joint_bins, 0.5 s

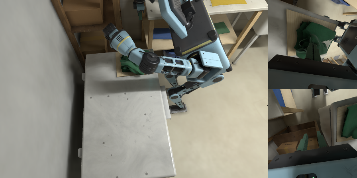R joints 155 50 -85 116 -59 106 -110, 404 -222 1035, -1 0 -100, -2 100 0, 31. L joints 144 7 -98 61 128 -106 148, 525 31 969, -37 -1 -93, -93 -2 38, 2. Torso joints 286. Base. Camera 507 855 1940, -1 -48 -88, -100 8 -3

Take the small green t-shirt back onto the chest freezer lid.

128 128 128 128 128 128 128 72 138 135 133 143 123 128 125 0 128 128 128 128
